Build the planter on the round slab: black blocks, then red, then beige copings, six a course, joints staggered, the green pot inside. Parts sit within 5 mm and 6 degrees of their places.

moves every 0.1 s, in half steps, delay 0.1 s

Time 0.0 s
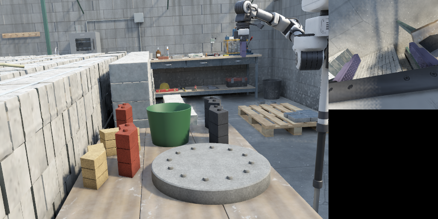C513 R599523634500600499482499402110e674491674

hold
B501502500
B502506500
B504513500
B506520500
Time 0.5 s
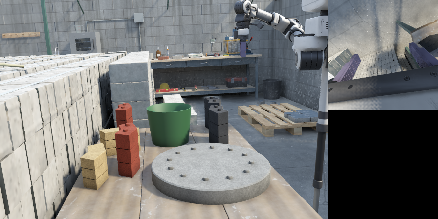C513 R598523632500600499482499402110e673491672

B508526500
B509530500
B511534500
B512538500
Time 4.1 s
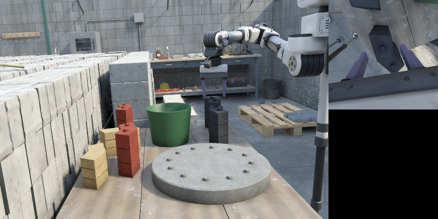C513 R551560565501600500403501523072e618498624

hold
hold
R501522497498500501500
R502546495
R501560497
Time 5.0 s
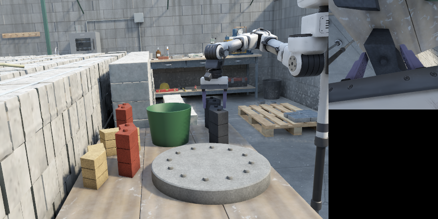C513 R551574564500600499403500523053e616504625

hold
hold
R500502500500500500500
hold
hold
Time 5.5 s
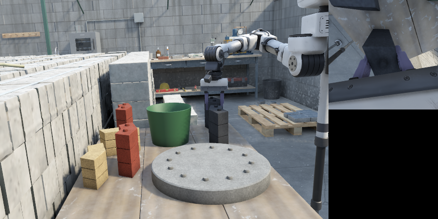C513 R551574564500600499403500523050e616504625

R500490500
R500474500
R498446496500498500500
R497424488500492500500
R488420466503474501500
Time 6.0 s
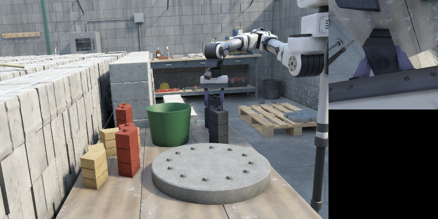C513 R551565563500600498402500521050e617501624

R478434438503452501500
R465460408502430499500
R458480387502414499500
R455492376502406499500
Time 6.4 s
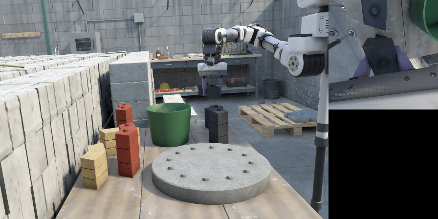C513 R544556546501600499404500474050e598498617

R454496374501406502500
R454498374501406502500
R452500375501404502500
R452512375501404502500
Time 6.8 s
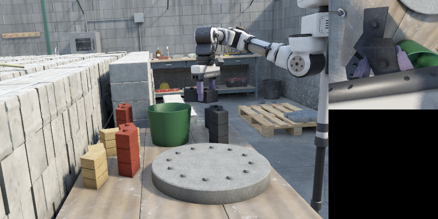C513 R535556523501600500436500423050e572502600

R453528376501404502500
R454552378499408503500
R457572386499414503500
R466580410500432504500
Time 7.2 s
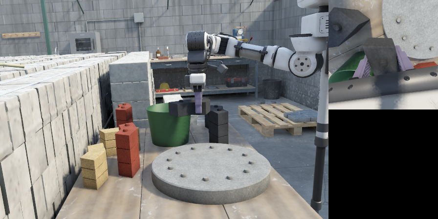C513 R525565497501600500499500400050e554511579

R476574439500452504500
R485554470499474503500
R493532490
R496512500
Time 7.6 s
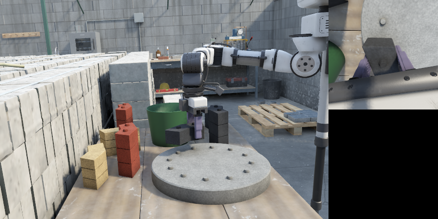C513 R521579486501600500530500405050e550518570

R501502502
hold
R500496500499500503500
hold
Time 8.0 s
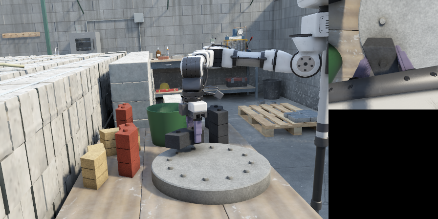C513 R521580486500600500530500405050e550518571

R498496501
R497498503498500501500
R493502505
R495508504
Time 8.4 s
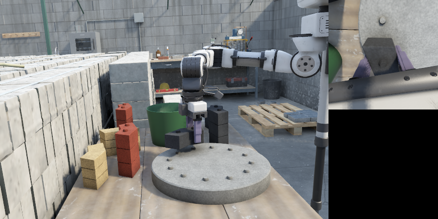C513 R520581486500600499530499405050e550519571

R498514501498500501500
R500516500
R500520500500500500522
R500518500
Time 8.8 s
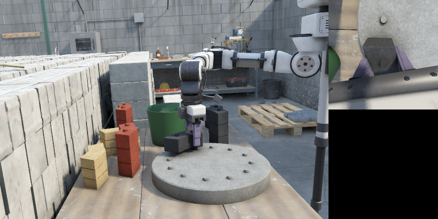C513 R520585486500600499530499405050e550521571

R500512500
R500502500
hold
hold
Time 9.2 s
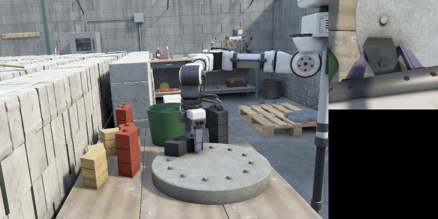C513 R520587486500600499530499405072e550522571

R500502500
hold
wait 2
R500490500
R500476500
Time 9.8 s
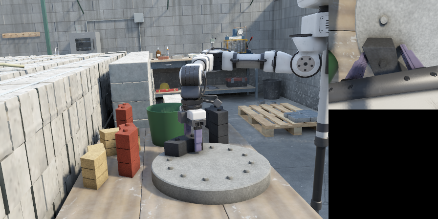C513 R520586486500600499530499405072e550521571

R500452500
R500432500
R501418502
R504414505500504500500
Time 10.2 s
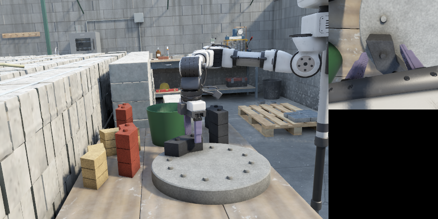C513 R520576486500600499530499405072e550515571

R509426522500518500500
R516444543499534498500
R527468573499556498500
R537486595500572500500
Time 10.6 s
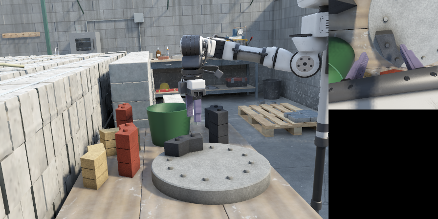C513 R522562493500600499513499401072e555508579

R542496608500584500500
R543500614501588497500
R544502616501590497500
R544502618499590498500
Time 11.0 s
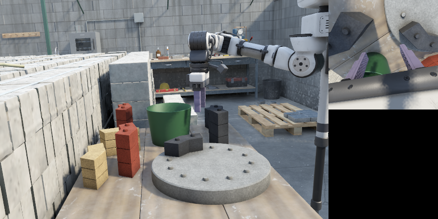C513 R531561516500600499454499411072e571504600

R546500617500590500500
R545500615499590498500
R544508616501590497500
R544516616501588497500
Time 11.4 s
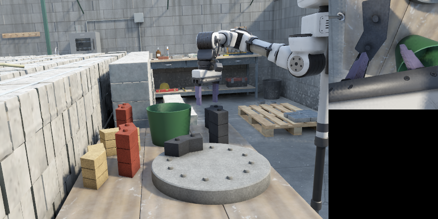C513 R542561543500600499406500466072e594501616

R541532606502582499500
R535544592500572500500
R524542566500552500500
R516530541500532500500
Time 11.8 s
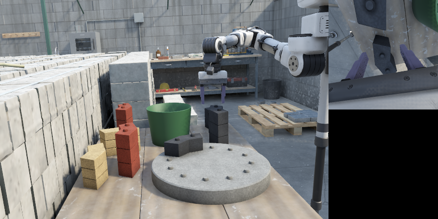C513 R550568561500600499401500514072e614502624

R506514519502514499500
hold
hold
R500500500
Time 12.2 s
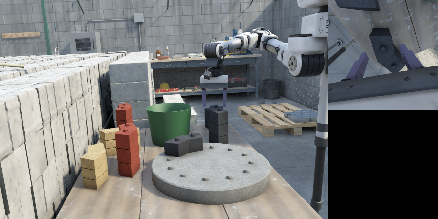C513 R551571564500600499403501523072e616502625

R500504500
R500524500
R500544500
R500560500
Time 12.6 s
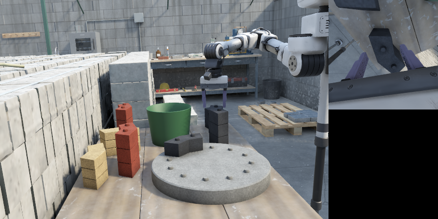C513 R551574564500600500403501523072e616504625

R500562500498500501465
R500546500
R500528500
hold
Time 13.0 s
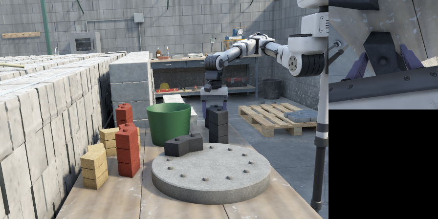C513 R551585564500600499403501523072e614509626

hold
hold
hold
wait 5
R500486500
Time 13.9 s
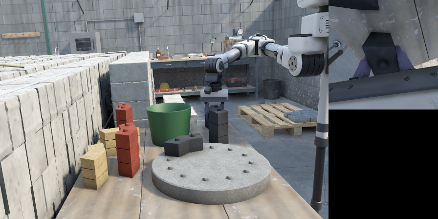C513 R551586564500600499403501523050e614510626

R500472500
R500446500
R500420500
R501402493502496499500
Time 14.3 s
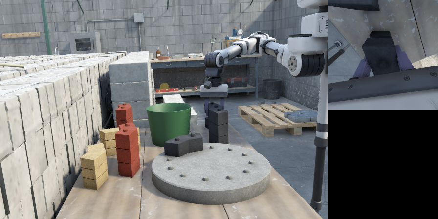C513 R551576564500600498403500523050e616505625

R501400482502492499500
R500414454503484501500
R501432426501474502500
R500456398500462500500
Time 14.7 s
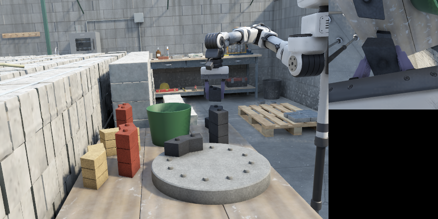C513 R551557553500600499400500508050e612496622

R500478378502456499500e392492457
R500492369502454499500e371520449
R500496369500454500500e372522435
R499498372500454500500
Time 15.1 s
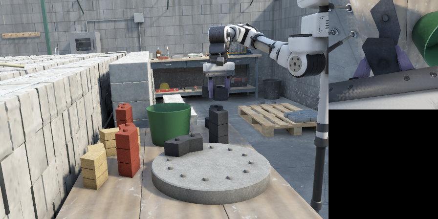C513 R550556529501600499402501479050e587498611

R500498369501454502500
R500498369501452502500
R501502371501454502500
R501518376501456502500
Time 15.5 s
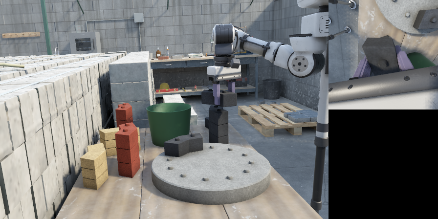C513 R550557499501600500417501444050e565497590

R500536384501458502500
R498554409500466500500
R497560438498478501500
R497548468499490503500
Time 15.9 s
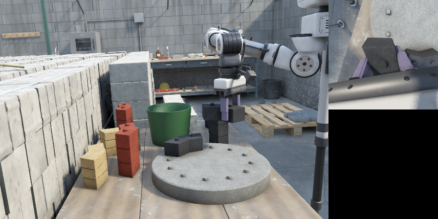C513 R550567482502600500431501428050e553503572

R498530490
R498512501501500502500
hold
hold
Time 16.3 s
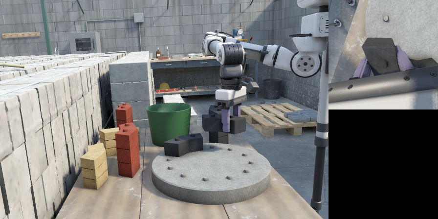C513 R550572481501600500432501427050e552505570

hold
R499518503
R497538503
R496552500
R496550495
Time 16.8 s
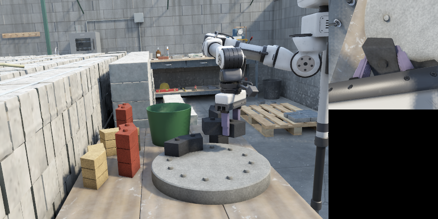C513 R550579481501600500432501427050e551508570

R497542493
R498532494498500501522
R499520498
R498512501
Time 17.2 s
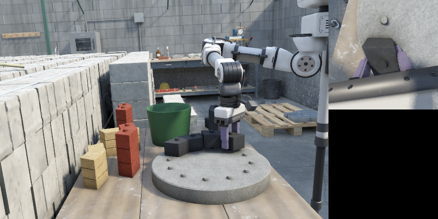C513 R549587480502600499432500427050e550512569

hold
hold
hold
hold
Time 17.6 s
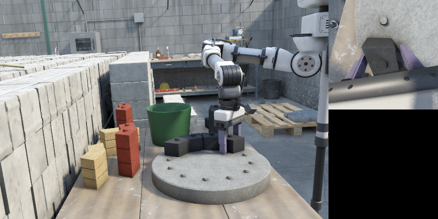C513 R549588480501600499432500427072e550512569

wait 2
R500492500
R500478500
R502456499
R503438501
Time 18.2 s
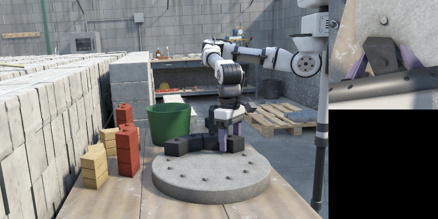C513 R549583480501600499432500427072e550510569

R502422504
R499414509500504500500
R498420527500512500500
R498434551502520499500
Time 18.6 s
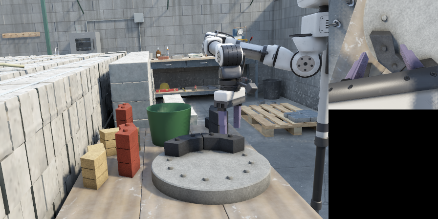C513 R549568482501600499430500428072e554502573

R497456580502530499500
R495476600500538500500
R494490613500542500500
R494496613499544498500
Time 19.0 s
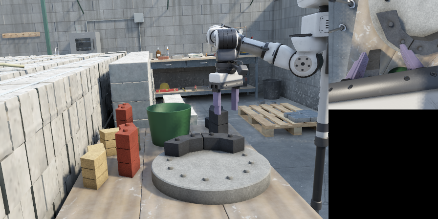C513 R548560502500600499414500449072e565498591

R496500597501538497500
R498500577502530499500
R499500548502520499500
R498500527500510500500
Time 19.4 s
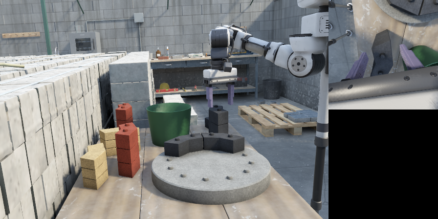C513 R548559518501600499405500469072e577498604

hold
R499500503
R500500500502500499500
hold
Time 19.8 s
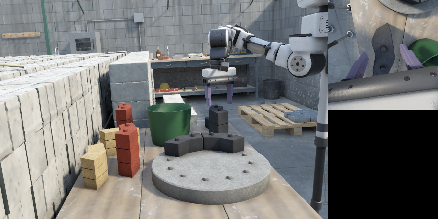C513 R548559520501600499404500472072e578498605

R500504500
R498524501
R498546501500502500500
R500560500
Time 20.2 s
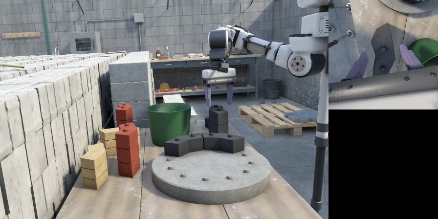C513 R548563520501600500404501472072e577500605

R500562500500500500465
R500548500
R499528498
hold
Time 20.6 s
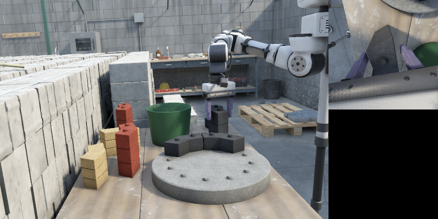C513 R548574520501600500404501472072e575504604

R500502500
hold
hold
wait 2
R500490500
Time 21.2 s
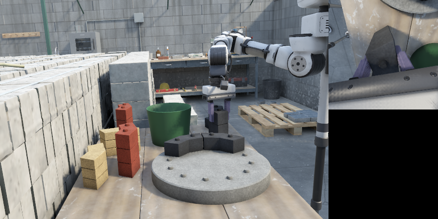C513 R548574520501600500404501472050e575504604

R500478500
R500470500
R498472496
R488480483
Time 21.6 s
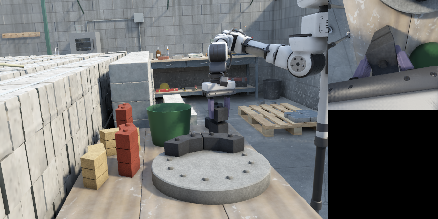C513 R548570520501600499404501472050e576503605

R476488465
R458494438
R444496415
R433496400501498502500
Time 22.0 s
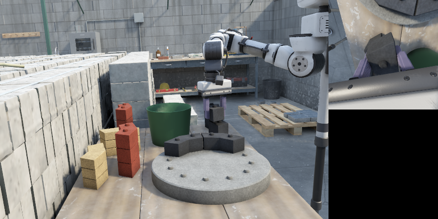C513 R538570505502600499404502472050e566502593

R430494393
R429494391
R427494392
R428496394
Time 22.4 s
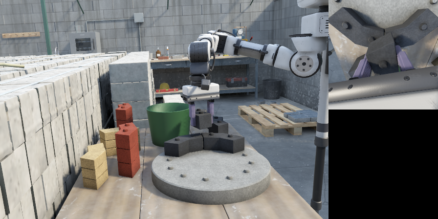C513 R524569486502600500404501471050e552504571

R428496394
R427496392501498502500
R428496394
R433502400
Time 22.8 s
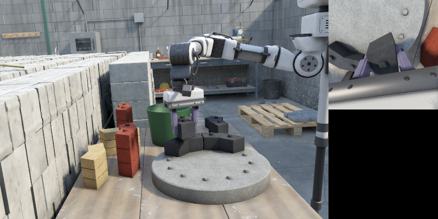C513 R509570464502600500404502471050e546508545

R442510412
R458508438
R473502464
R487494484
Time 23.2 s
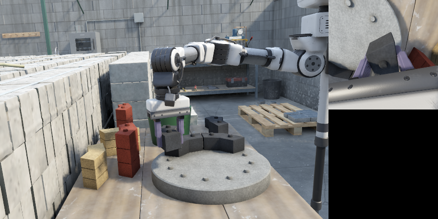C513 R499572450501600500404501471050e546512526

hold
hold
R501496502503500501500
hold
R499500503512500503500
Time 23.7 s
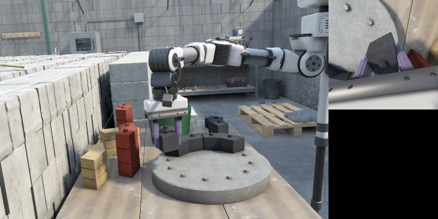C513 R499572449501600500404501471050e546512525

R498506505520500507500
R500520504517500504500
R501532502
R503544503
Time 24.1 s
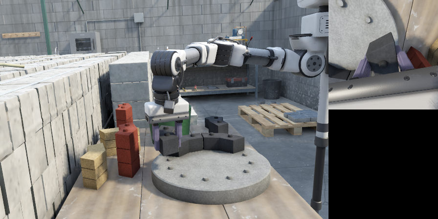C513 R498576450499600510404502471050e547513520

R509546501501500502500
R509540501
R507528501
R503518503
